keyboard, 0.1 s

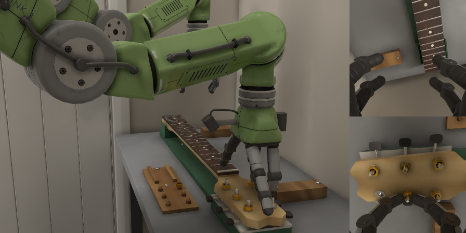R 134 298 668, 0 100 0, -21 0 98, 126, tips 18 -104 128, 18 103 128, -18 11 144, -18 -13 145. L 62 207 1162, 0 100 0, -100 0 3, 66, tips 19 41 146, 18 -41 146, -18 -41 146, -18 41 146. Base. Camera 1222, 0 24 97, 100 0 0

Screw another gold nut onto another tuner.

R> d1 w4 e12
